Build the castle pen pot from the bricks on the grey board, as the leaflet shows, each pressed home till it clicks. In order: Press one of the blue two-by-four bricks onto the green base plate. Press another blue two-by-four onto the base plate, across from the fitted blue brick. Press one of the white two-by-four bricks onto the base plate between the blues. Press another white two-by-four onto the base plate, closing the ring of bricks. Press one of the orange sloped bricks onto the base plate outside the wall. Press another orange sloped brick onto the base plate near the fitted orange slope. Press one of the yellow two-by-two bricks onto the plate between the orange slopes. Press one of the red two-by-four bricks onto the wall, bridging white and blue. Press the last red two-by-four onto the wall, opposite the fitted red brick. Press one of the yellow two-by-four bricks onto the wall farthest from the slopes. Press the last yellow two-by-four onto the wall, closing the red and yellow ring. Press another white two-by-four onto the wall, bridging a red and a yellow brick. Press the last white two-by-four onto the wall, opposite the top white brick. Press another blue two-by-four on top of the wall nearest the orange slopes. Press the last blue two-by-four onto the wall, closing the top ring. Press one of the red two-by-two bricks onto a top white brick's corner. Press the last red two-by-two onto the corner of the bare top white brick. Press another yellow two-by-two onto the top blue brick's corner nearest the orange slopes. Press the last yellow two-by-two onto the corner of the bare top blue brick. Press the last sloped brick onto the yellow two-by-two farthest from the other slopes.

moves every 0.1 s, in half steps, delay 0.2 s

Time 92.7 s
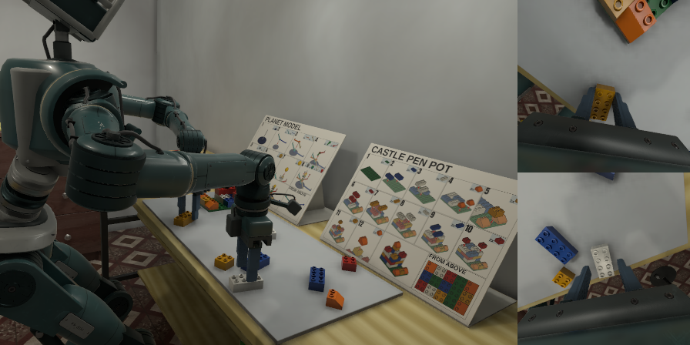C515 R501602424499600500537500407048e455537366 L457608505500600500592500461031e424542572

L500492500
L502476501
L504456508500494500500e501470506
L509442518500486500500
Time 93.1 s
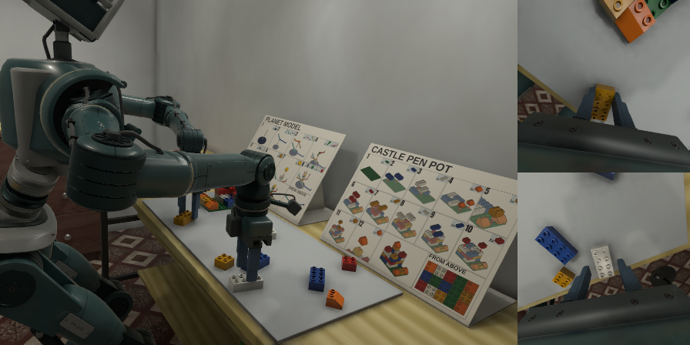C515 R501602424499600500537500407048e455537366 L458605505500600500592500461030e424541572

L520438536500476500500
L532446556500462500500
L540464571500450500500
L546482580502442501500
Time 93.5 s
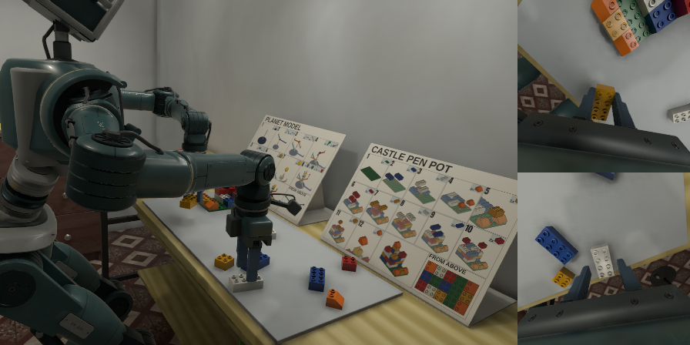C515 R501602424499600500537500407048e455537366 L462593512501600500598500478030e422534576

L546494583500440500500
L548500584500440500500e482494522
L545504578500444500500
L539504567501452498500
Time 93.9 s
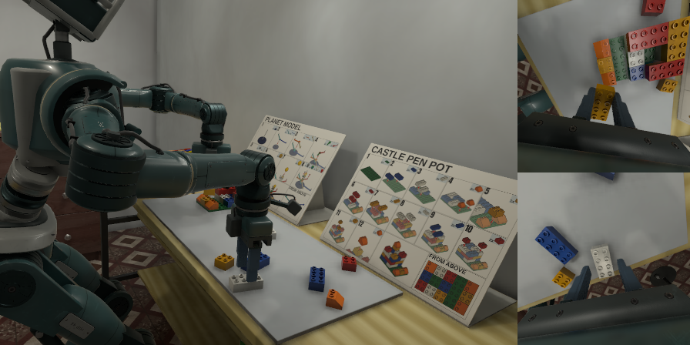C515 R501602424499600499537500407048e455537366 L472591530500600500598500522030e417533582

L530508552501462498500
L521510538500474500500
L514510524500484500500
L507510513501490498500
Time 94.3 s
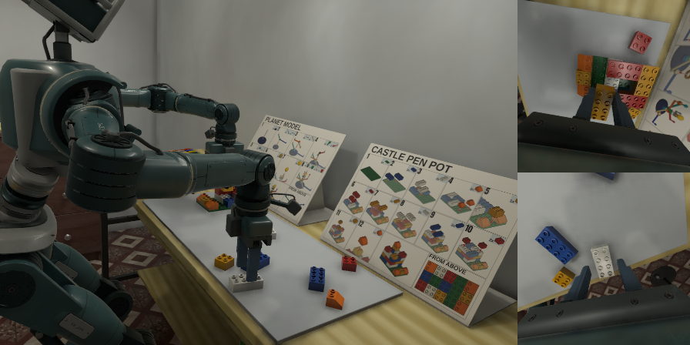C515 R501602424499600500537500407048e455537366 L479593542500600500586500551030e416534584

L502510507
L502508501
hold
hold
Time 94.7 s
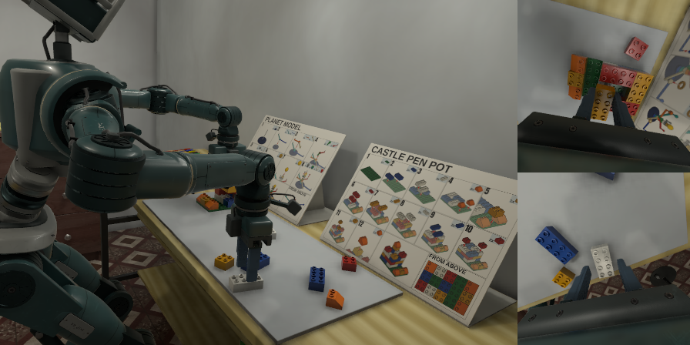C515 R501602424499600500537500407048e455537366 L480594544500600501584499553030e416535584

hold
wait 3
R502516501 L500514500
R500532503 L500526503
R499530502 L502528504
